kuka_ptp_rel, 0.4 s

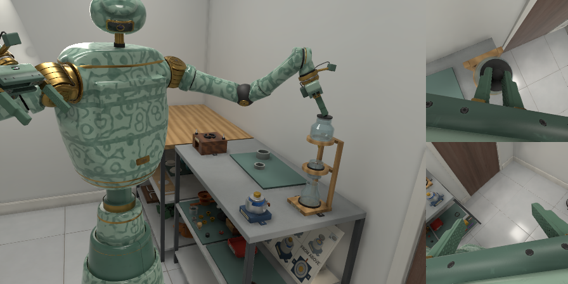R joints -35 62 93 143 -105 106 -26, 277 -377 473, 71 28 -64, 40 -92 4, 110. L joints 66 44 -22 81 84 -130 -106, 591 471 394, 47 21 -86, 41 -91 0, 18. Torso joints 422. Base. Camera 978 -705 673, -57 75 -34, 79 62 5

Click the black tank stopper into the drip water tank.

R: PTP_REL {A1 -0.01, A2 -0.03, A3 0.00, A4 -0.02, A5 0.00, A6 0.00, A7 -0.05}
L: PTP_REL {A1 -0.49, A2 0.11, A3 0.04, A4 0.16, A5 -0.35, A6 0.59, A7 -0.27}
L: GRIP(0.0)
